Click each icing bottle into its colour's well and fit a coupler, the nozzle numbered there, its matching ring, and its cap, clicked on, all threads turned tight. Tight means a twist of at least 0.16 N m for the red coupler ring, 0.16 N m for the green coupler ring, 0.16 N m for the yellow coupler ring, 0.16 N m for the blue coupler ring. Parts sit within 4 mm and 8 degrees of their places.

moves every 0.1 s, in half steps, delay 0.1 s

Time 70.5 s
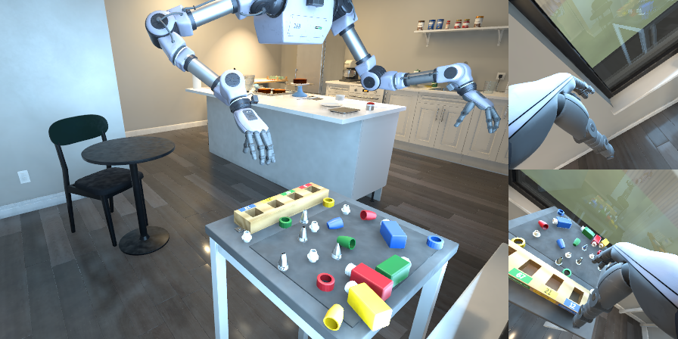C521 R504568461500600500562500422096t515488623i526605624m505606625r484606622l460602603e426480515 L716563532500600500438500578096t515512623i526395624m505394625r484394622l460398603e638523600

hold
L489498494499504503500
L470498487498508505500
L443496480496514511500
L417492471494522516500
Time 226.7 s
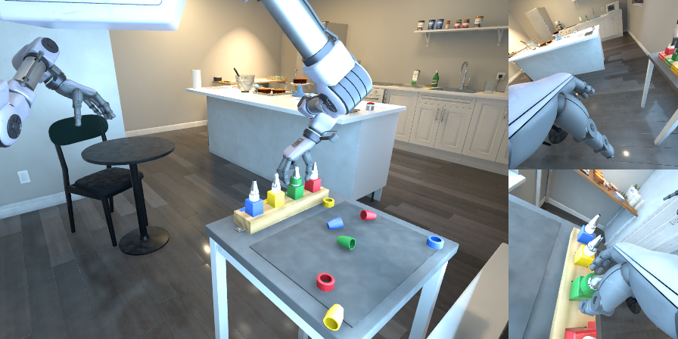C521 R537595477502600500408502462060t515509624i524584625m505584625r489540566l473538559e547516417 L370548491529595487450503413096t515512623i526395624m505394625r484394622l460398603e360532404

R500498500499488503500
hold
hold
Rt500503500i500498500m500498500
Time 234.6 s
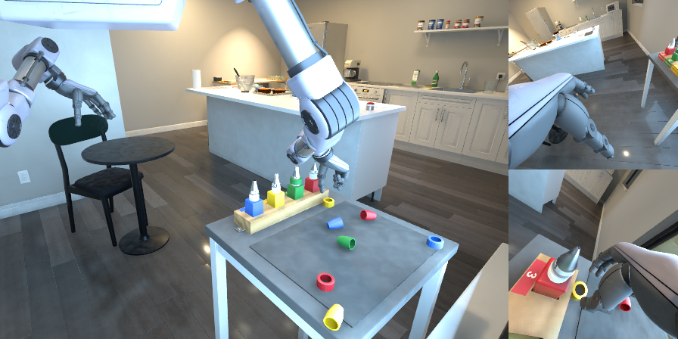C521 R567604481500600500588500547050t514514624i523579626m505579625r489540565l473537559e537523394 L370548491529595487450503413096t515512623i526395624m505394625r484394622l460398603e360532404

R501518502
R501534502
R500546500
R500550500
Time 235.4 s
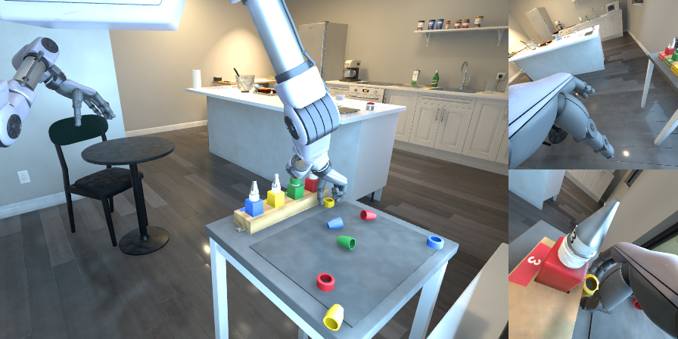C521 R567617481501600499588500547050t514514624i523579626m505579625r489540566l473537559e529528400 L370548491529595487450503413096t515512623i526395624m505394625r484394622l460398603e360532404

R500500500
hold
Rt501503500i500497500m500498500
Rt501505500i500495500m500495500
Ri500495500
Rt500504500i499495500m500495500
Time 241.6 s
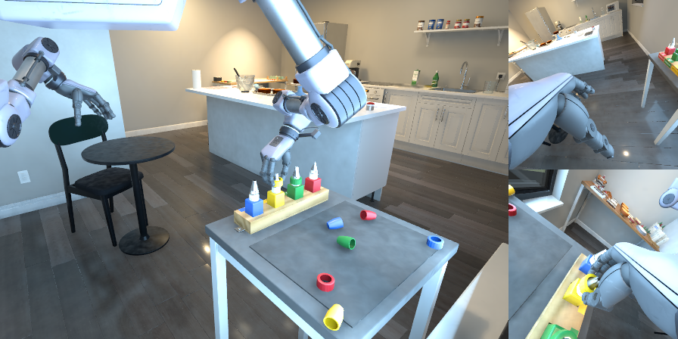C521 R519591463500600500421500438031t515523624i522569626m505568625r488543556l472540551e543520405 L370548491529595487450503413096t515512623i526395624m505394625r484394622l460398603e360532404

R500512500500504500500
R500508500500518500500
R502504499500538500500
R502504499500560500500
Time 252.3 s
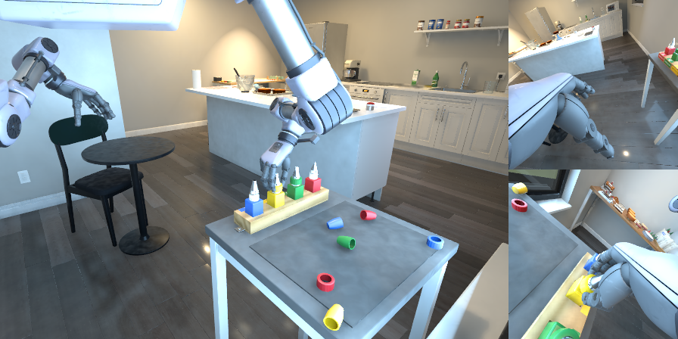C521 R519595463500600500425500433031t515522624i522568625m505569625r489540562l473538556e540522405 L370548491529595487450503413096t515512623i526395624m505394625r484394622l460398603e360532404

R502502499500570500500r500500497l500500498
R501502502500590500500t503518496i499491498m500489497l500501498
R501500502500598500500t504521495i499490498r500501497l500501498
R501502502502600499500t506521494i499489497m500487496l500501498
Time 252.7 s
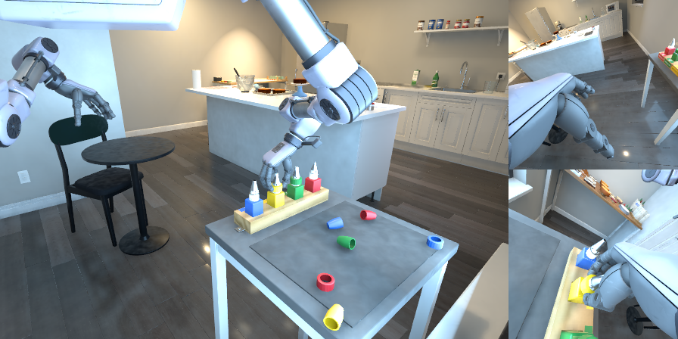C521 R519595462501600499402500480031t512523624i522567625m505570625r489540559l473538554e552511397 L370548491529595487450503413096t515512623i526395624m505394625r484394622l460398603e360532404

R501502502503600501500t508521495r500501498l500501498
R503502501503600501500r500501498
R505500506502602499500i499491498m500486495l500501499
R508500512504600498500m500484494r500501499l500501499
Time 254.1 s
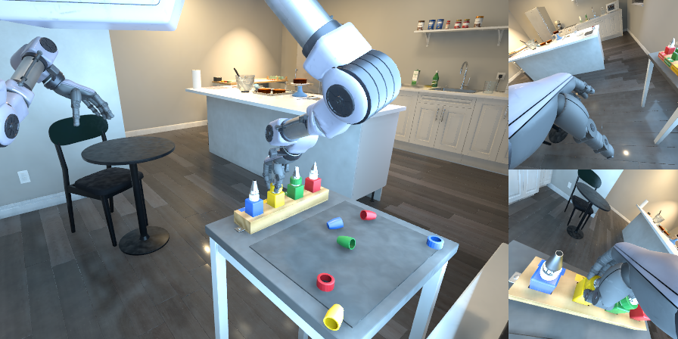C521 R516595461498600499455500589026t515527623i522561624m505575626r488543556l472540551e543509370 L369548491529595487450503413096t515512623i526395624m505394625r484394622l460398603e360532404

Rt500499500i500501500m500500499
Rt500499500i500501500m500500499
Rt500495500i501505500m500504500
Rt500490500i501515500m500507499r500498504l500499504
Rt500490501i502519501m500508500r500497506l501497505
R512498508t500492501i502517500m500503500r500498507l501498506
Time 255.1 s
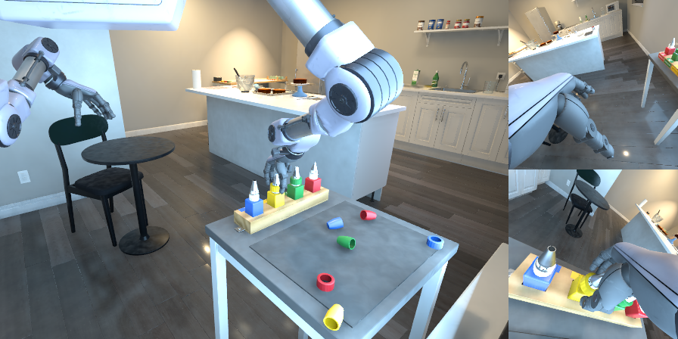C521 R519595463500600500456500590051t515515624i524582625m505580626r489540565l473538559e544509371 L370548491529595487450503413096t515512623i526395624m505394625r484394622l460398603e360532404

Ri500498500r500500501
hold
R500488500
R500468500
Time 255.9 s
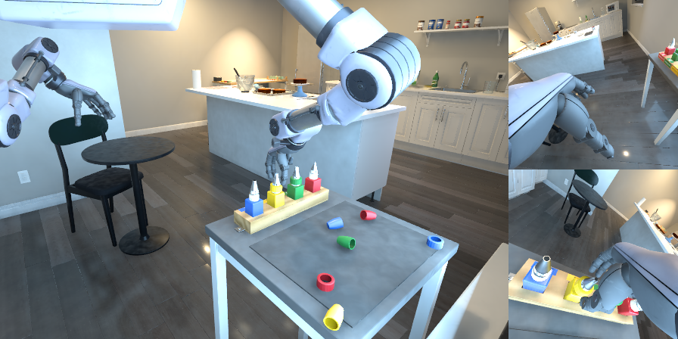C521 R521585462500600498459502591049t515515624i523579625m505579626r489540566l473538559e555499372 L370548491529595487450503413096t515512623i526395624m505394625r484394622l460398603e360532404

R573506478484534503500
R590524475479542503500
R598534474477550502500
R598536474477558502500
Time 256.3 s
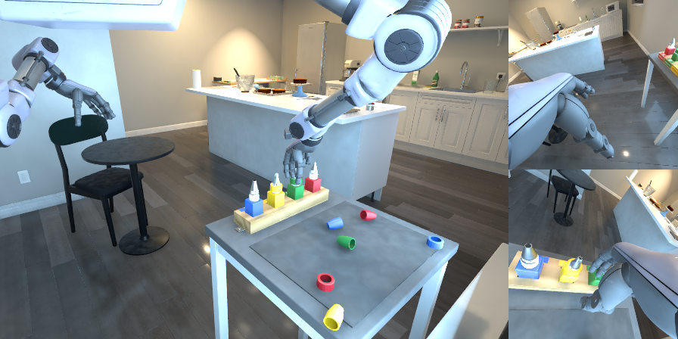C521 R537587457496599485483514598049t515515624i523579625m505579626r489540566l473538559e565487379 L370548491529595487450504413096t515512623i526395624m505394625r484394622l460398603e360532404

R595534473479560498500
R596534470481564497500
R596530470482568495500
R598526469486570493500
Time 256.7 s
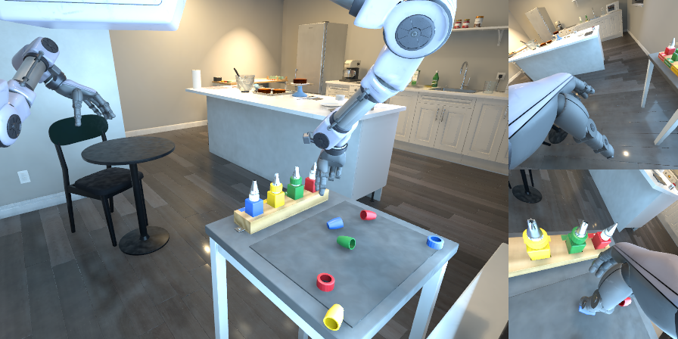C521 R557594450487596474527529592049t515515624i523579625m505579626r489540566l473538559e567485382 L370548491529595487450504413096t515512623i526395624m505394625r484394622l460398603e360532404

R596522470490570492500
R595518468491570489500
R595516466494572487500
R595512462497572484500
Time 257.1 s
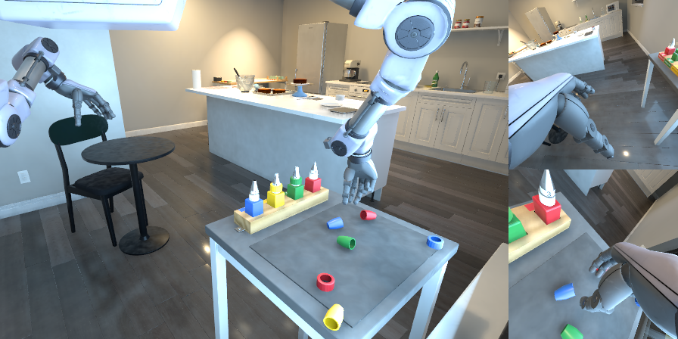C521 R577599444479595476570532564049t515515624i523579625m505579626r489540566l473538559e567485383 L370548491529595487450503413096t515512623i526395624m505394625r484394622l460398603e360532404

R595508457499570483500
R593504458501568482500
R594502456502566479500
R593502454504564479500
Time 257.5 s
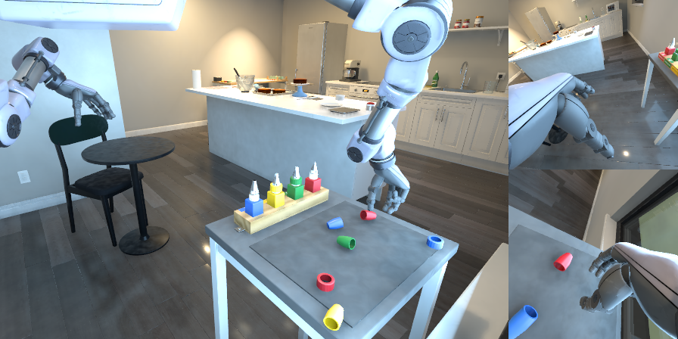C521 R597600436481597486595522520049t515515624i523579625m505579626r489540566l473538559e567487384 L370548491529595487450504413096t515512623i526395624m505394625r484394622l460398603e360532404

R591500453505560478500
R592500450507554477500
R586502453506548480500
R572508459505538482500
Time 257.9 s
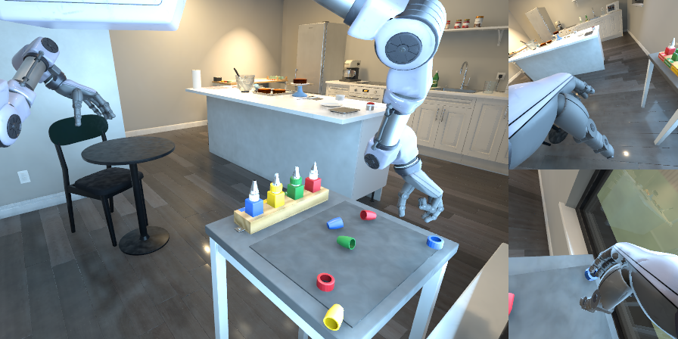C521 R617600426492600497598507480049t515515624i523579625m505579626r489540566l473538559e564492385 L370548491529595487450504413096t515512623i526395624m505394625r484394622l460398603e360532404

R553514472503526488500
R528522483503514492500
R509520496500506496500
R500512500
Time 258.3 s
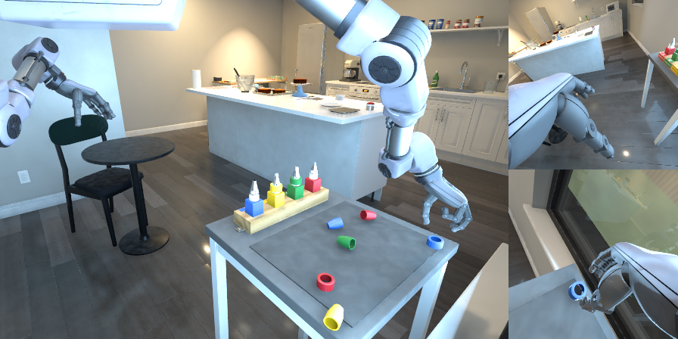C521 R627604421499600500593501463049t515515624i523579625m505579626r489540566l473538559e560500388 L370548491529595487450504413096t515512623i526395624m505394625r484394622l460398603e360532404

hold
hold
hold
R498514501
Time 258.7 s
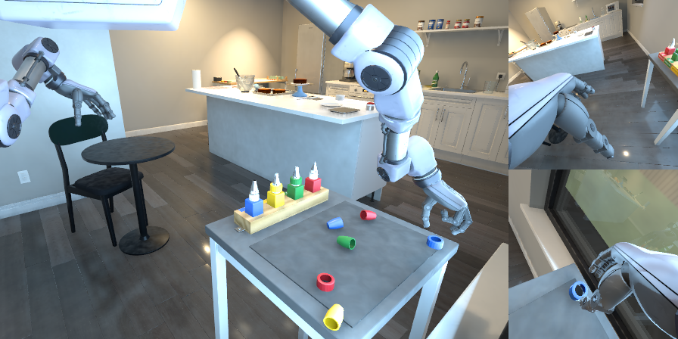C521 R627604421500600500593500463049t515515624i523579625m505579626r489540566l473538559e560500388 L370548491529595487450503413096t515512623i526395624m505394625r484394622l460398603e360532404

R500528500
R500542500
R500546500499500498500
R498544501
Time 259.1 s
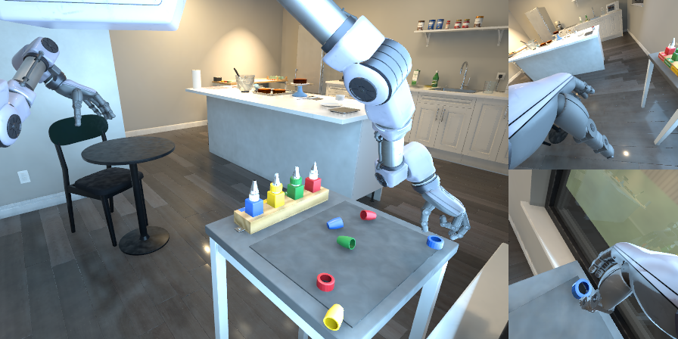C521 R627611421500600500593500463049t515515624i523579625m505579626r489540566l473538559e553510394 L370548491529595487450503413096t515512623i526395624m505394625r484394622l460398603e360532404

R498534501
R500518500
hold
hold
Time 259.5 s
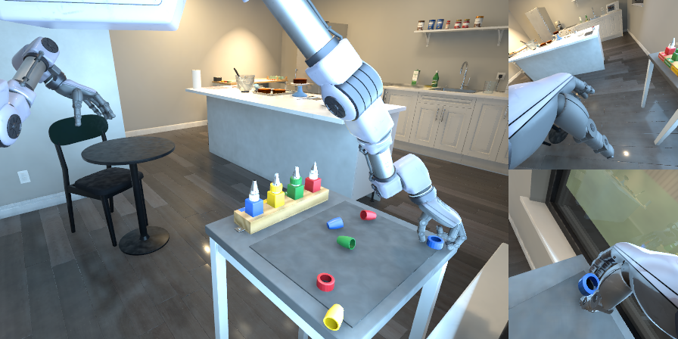C521 R627617421500600499593500463049t515515624i523579625m505579626r489540566l473538559e549515400 L370548491529595487450503413096t515512623i526395624m505394625r484394622l460398603e360532404

hold
Rt500501500i500498500m500498500
Rt500505500i500495500m500495500
Rm500494500
Rt500504500i500495500m500494500
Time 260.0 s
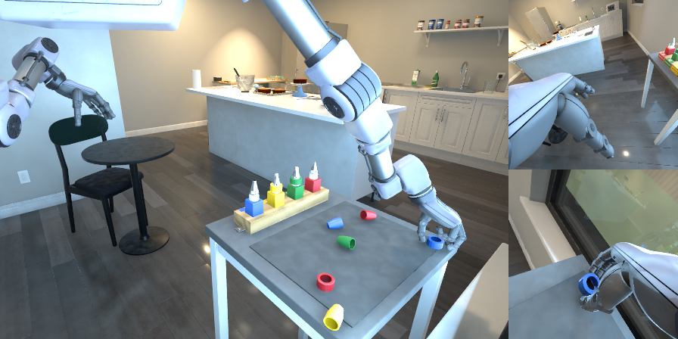C521 R627617421500600499593499463044t515517624i523576625m505576626r489540566l473538559e549515400 L370548491529595487450503413096t515512623i526395624m505394625r484394622l460398603e360532404

Rt500504500i500495500m500494500
Rt500504500i500495500m500494500
Rt500504500i500495500m500494500
Rt500501500i500499500m500499499
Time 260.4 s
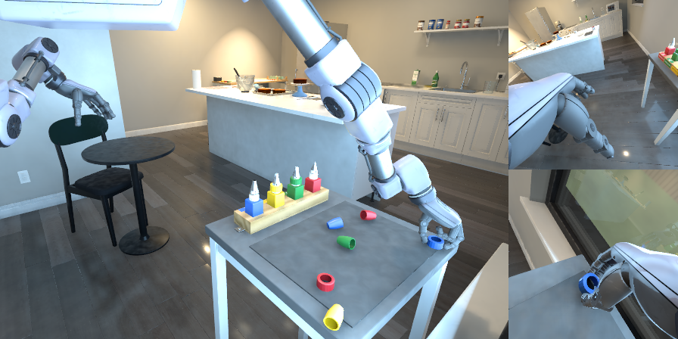C521 R627617421500600499593499463035t515520625i523571625m505569626r489540566l473538559e549515400 L370548491529595487450503413096t515512623i526395624m505394625r484394622l460398603e360532404

Rt500508498i500497499m500497498r500500499
Rt501517496i500494498m500494497r500500497l500500498
R500496500t502521495i499491498m500491497
R500482500m500490497r500500497l500500497
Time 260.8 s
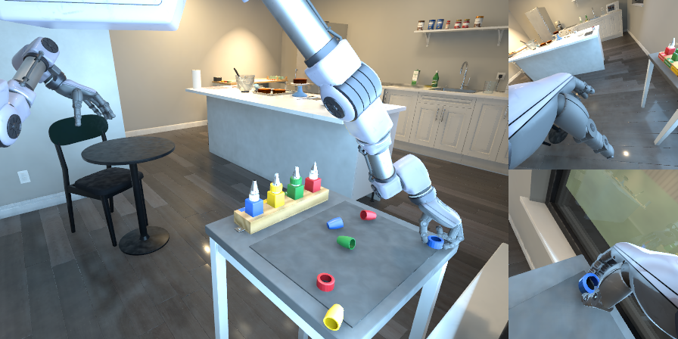C521 R627617421500600499593499463032t515522624i523570625m505569625r489540564l473538558e549515400 L370548491529595487450503413096t515512623i526395624m505394625r484394622l460398603e360532404

R496464502498498501500i499490498r500500497
R478456505493488508500l500500498
R456460513486478517500r500500497l500500498
R430464520477464526500
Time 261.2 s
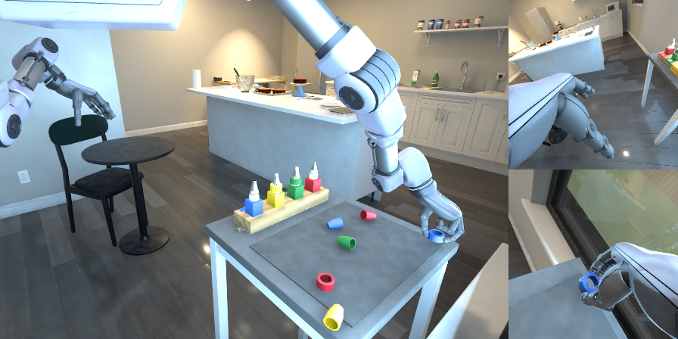C521 R624610421497600495595501468031t515523624i523570625m505568625r489540561l473538555e557504389 L370548491529595487450503413096t515512623i526395624m505394625r484394622l460398603e360532404

R415468525472454530500t501519495r500501497l500501498
R407472527470446535500
R409476528470442540500r500501498l500501498
R410478529469436544500
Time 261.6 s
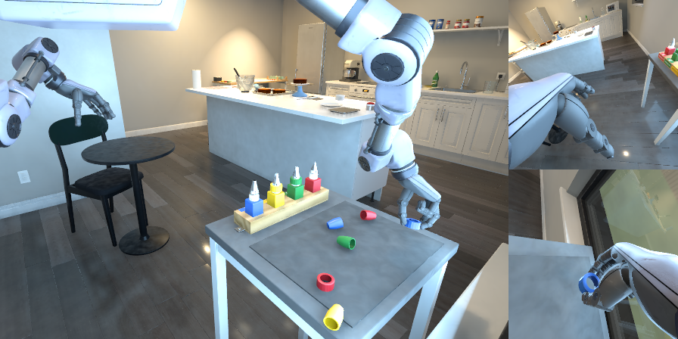C521 R606603425482594472598519500031t515523624i523570625m505568625r488541558l473538553e564492387 L370548491529595487450503413096t515512623i526395624m505394625r484394622l460398603e360532404

R410480529472432545500r500501498l500501498
R411480527475428546500
R415480525477426546500
R415480525480422548500
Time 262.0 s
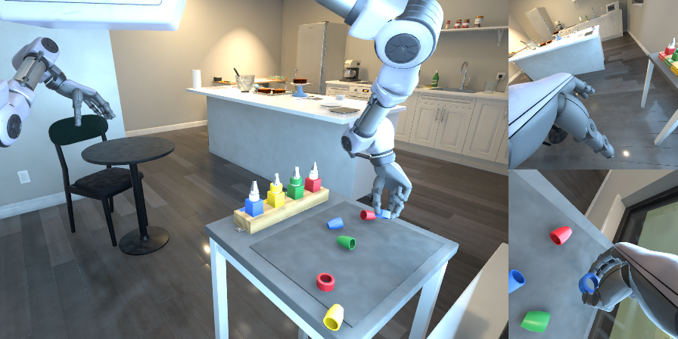C521 R587598430476579443577551538031t515523624i523570625m505568625r488542556l472539551e568488391 L370548491529595487450503413096t515512623i526395624m505394625r484394622l460398603e360532404

R417482526484424547500
R420482523488422547500
R420482523493422547500
R421480520494422546500
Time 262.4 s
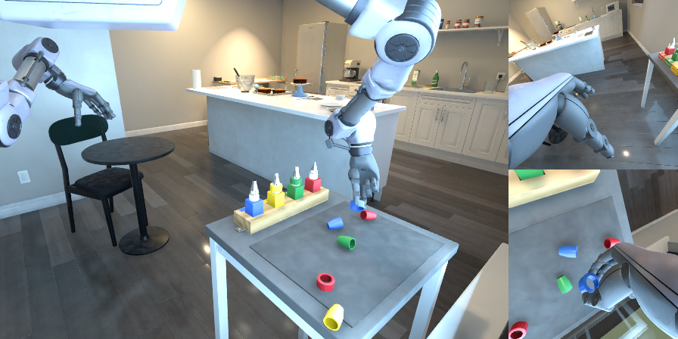C521 R570594434490565425527574561031t515523624i523570625m505568625r488542556l472539551e568488394 L370548491529595487450503413096t515512623i526395624m505394625r484394622l460398603e360532404

R423480519497420547500
R424480517501422546500
R424480517505422546500
R425480514509424544500
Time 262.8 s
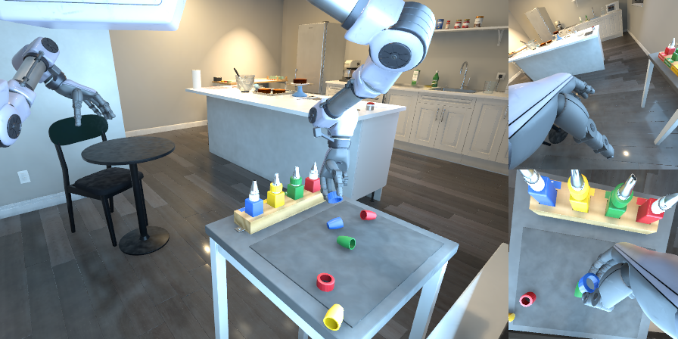C521 R554589437513565425466574558031t515523624i523570625m505568625r488542556l472539551e566492395 L370548491529595487450503413096t515512623i526395624m505394625r484394622l460398603e360532404

R425478514511424543500
R424478512512422545500
R424478512513424544500
R424476512518424545500
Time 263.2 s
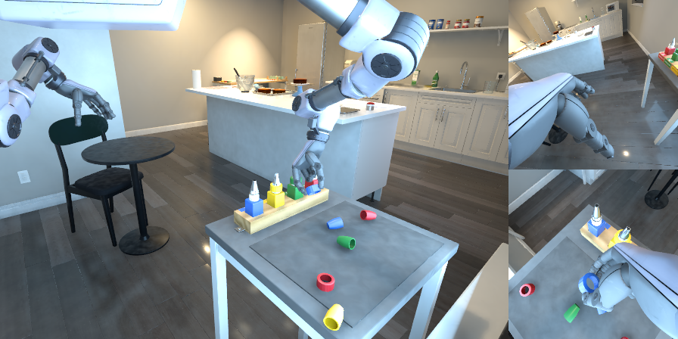C521 R539585440528577443419551529031t515523624i523570625m505568625r488542556l472539551e563497395 L370548491529595487450503413096t515512623i526395624m505394625r484394622l460398603e360532404

R424476512520424544500
R423476510522426545500
R420476512524426544500
R421476514525430541500
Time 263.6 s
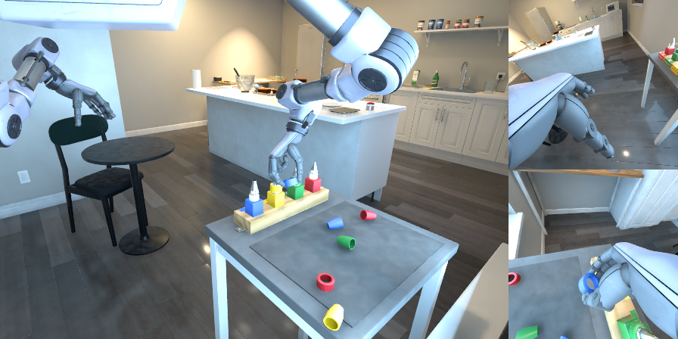C521 R522580444524593472403520484031t515523624i523570625m505568625r488542556l472539551e558504393 L370548491529595487450503413096t515512623i526395624m505394625r484394622l460398603e360532404

R417478515524436540500
R427482513521446532500
R440490512516458526500
R462504508510474517500
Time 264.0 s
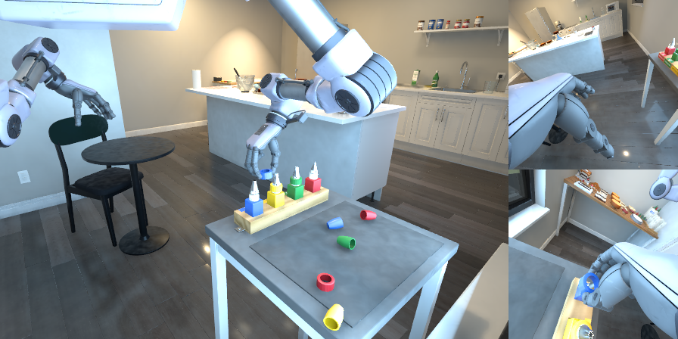C521 R506576448506600496416503445031t515523624i523570625m505568625r488542556l472539551e547515392 L370548491529595487450503413096t515512623i526395624m505394625r484394622l460398603e360532404

R482514504506488508500
R496512500502496504500
hold
hold
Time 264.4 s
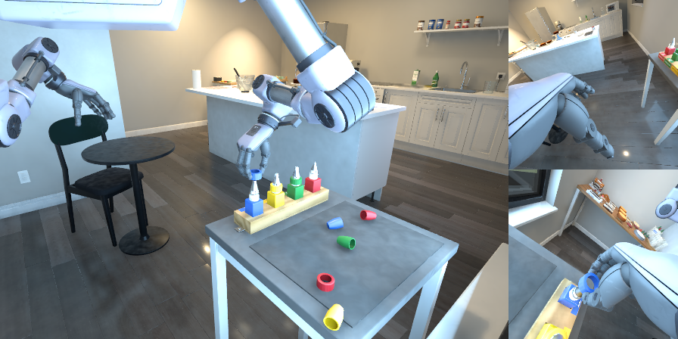C521 R501578449499600500422499438031t515523624i523570625m505568625r488542556l472539551e543518391 L370548491529595487450503413096t515512623i526395624m505394625r484394622l460398603e360532404

hold
R499512503499500498500
R496520506497500497500
R495518504
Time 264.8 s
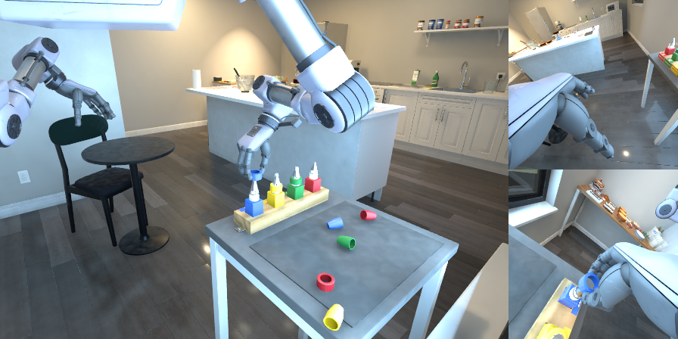C521 R502580449500600499421500438031t515523624i523570625m505568625r488542556l472539551e539521392 L370548491529595487450503413096t515512623i526395624m505394625r484394622l460398603e360532404

R499510503
R502520499
R499534498
R497540499
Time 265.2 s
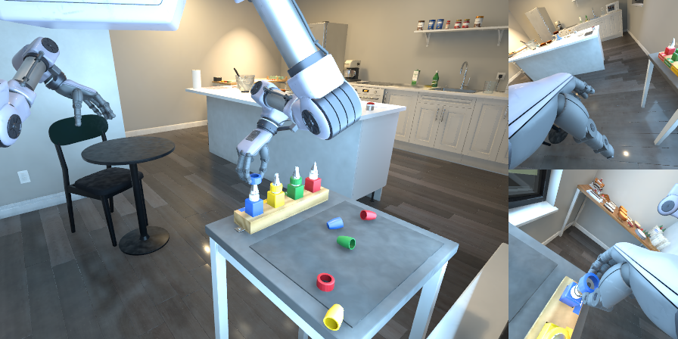C521 R501584449501600498421499438031t515523624i523570625m505568625r488542556l472539551e535524391 L370548491529595487450503413096t515512623i526395624m505394625r484394622l460398603e360532404

R500534500
R501528502t503519495r500501500l500501500
R500520500
R500516500
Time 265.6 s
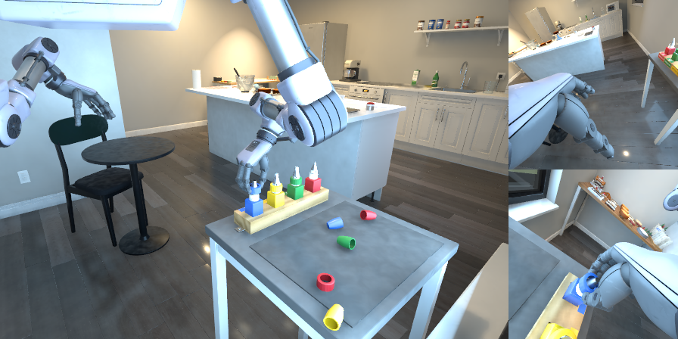C521 R501591449501600498421499438031t515523624i523570625m505568625r488543556l472540551e530526391 L370548491529595487450503413096t515512623i526395624m505394625r484394622l460398603e360532404

R502514499500502500500
R500508500500518500500
R502504499500538500500
R504504498502560499500
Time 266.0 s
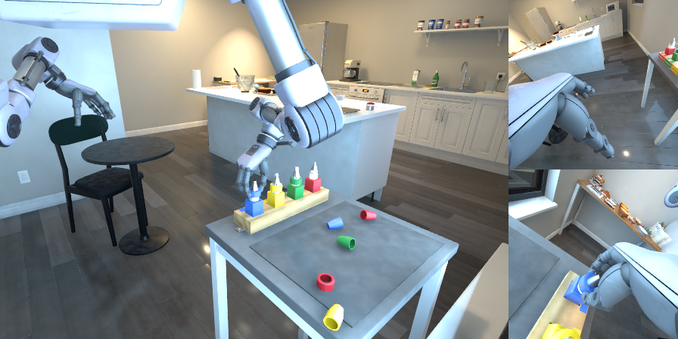C521 R501593450500600498417499445031t516523624i523570625m505568625r488543556l472540551e533525390 L370548491529595487450504413096t515512623i526395624m505394625r484394622l460398603e360532404

R504504498502576499500
R504504498500582500500
R505504498500586500500
R505504496500584500500t501518495i499489497
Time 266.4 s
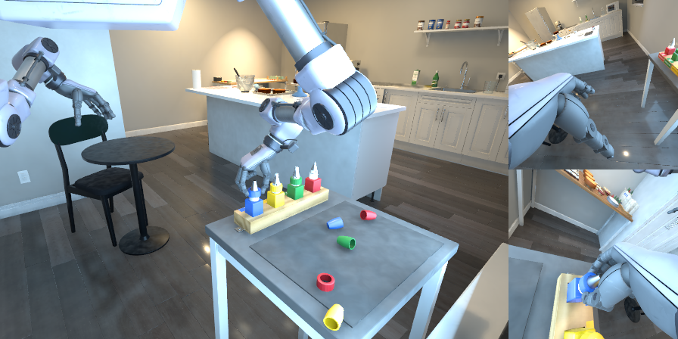C521 R501593450500600498400500495031t516523624i523570625m505568625r488543556l472540551e544514381 L370548491529595487450504413096t515512623i526395624m505394625r484394622l460398603e360532404

R505504496502584499500
R505504496502586499500
R505504496502582499500
R503504497500572500500
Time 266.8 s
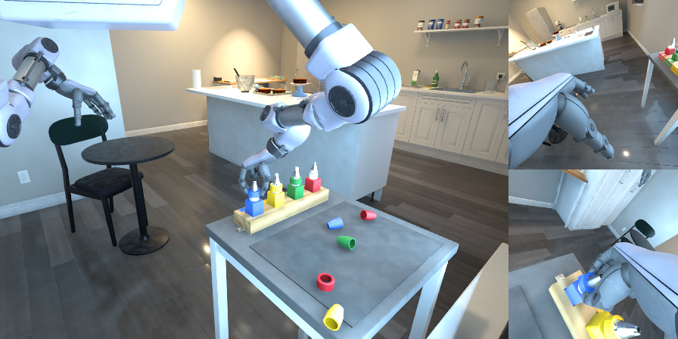C521 R502593450499600499415500552031t515523624i523570625m505568625r488543556l472540551e541510367 L370548491529595487450503413096t515512623i526395624m505394625r484394622l460398603e360532404

R502504495500560500500
R503502497500536500500
hold
R503504497
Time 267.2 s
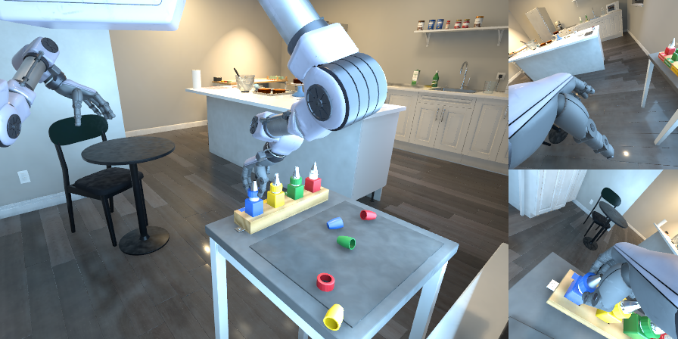C521 R502593449498600499438499578031t515523624i523570625m505568625r488543556l472540551e533511360 L370548491529595487450503413096t515512623i526395624m505394625r484394622l460398603e360532404

hold
R503504497498500496500t501514497i499492498m500493498
R498506501492500493500t500505499i500497499m500497499
R495508502485500487500t500499500i500501500m500501500
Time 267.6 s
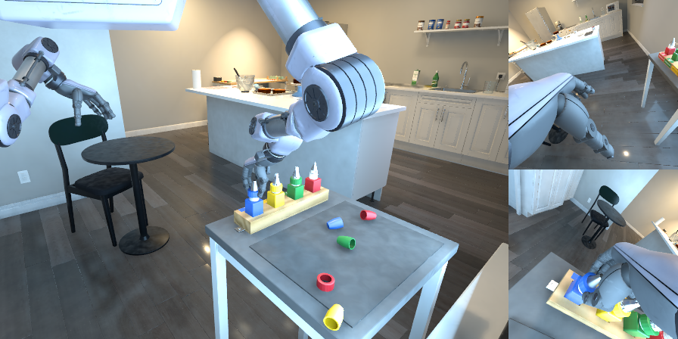C521 R502593449499600499438500578031t515523624i523570625m505569625r488543556l472540551e531512360 L370548491529595487450503413096t515512623i526395624m505394625r484394622l460398603e360532404

R492510506482500484500
R488510508479500483500t500499500i500501500m500501500
R489508509479500483500i500501500m500501500
R485506511482500484500t501499500i500503500m500503500
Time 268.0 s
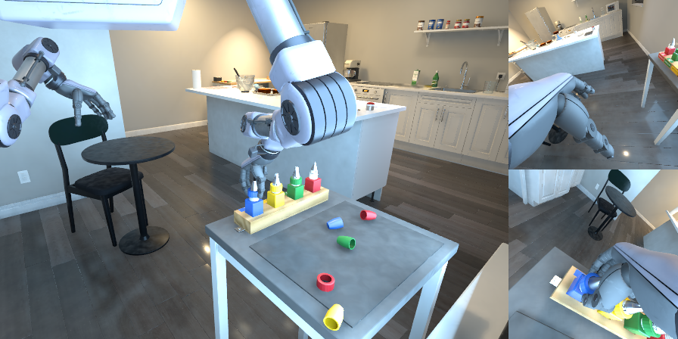C521 R501595450510598486439517577037t514518624i523571625m505570625r488543556l472540551e520520364 L370548491529595487450503413096t515512623i526395624m505394625r484394622l460398603e360532404

R475504507t501497500i501507500m500509500r500499503l500499502
R462502504497500497500t502494500i501510501m500511500r500497506l500499504
R458500510t502494500i501510501m500511500r500497507l500499504
R462500519r500498506l500499505
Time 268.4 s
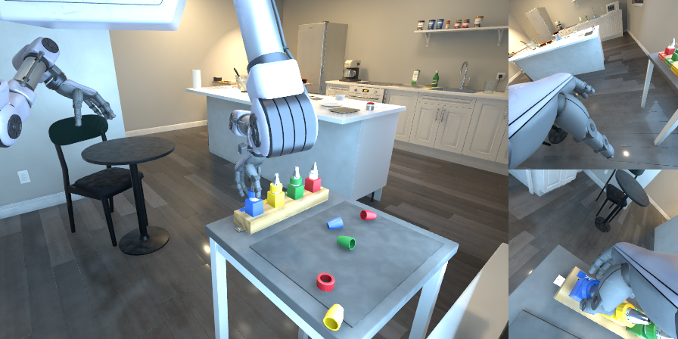C521 R496596450516597479440526576056t515508624i523580625m505579625r488541560l472539554e507525366 L370548491529595487450503413096t515512623i526395624m505394625r484394622l460398603e360532404

R476500529i500503500r500500504l500499504
R487500534t499503500r500500503l500499503
R502498539t498505500l500499502
R515498539t495507500
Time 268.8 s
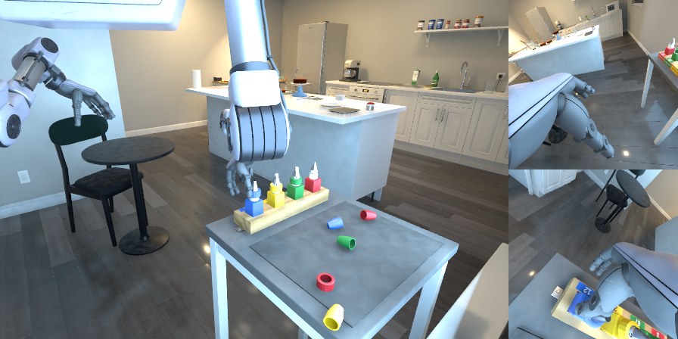C521 R491596455516597479440526576067t521503624i524584626m505584625r489540565l473538558e502529371 L370548491529595487450503413096t515512623i526395624m505394625r484394622l460398603e360532404

R532498532t492507500
R541500523t489506500
R547500512t483504501
R549504496t480494501
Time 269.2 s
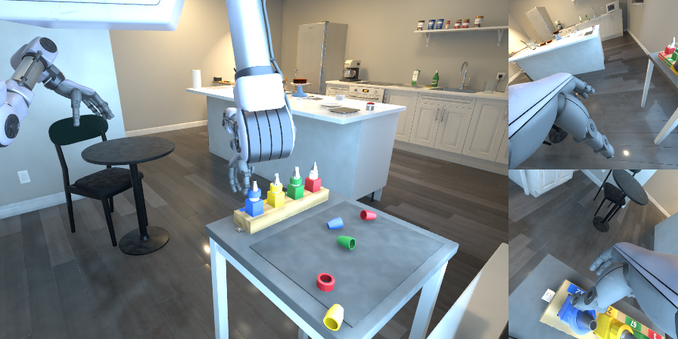C521 R494595461515597479442526577049t527520623i524584626m505584625r489540566l473538559e509529375 L369548491529595487451503413096t515512623i526395624m505394625r484394622l460398603e360532404

R533508470t483487500
R513506461t490484500
R494502463t496487499
R485500467t502491500
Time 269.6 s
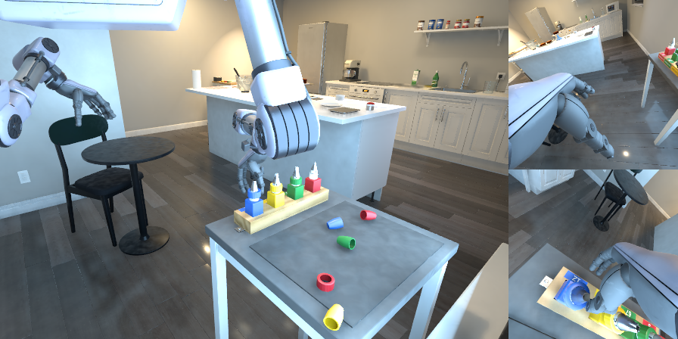C521 R500596456516596479440526576060t504510624i524584626m505584625r489540566l473538559e515526370 L370548491529595487450503413096t515512623i526395624m505394625r484394622l460398603e360532404

R474502477t505495500
R468502488t508499501
R467500500t509503501
R468500512t508506501
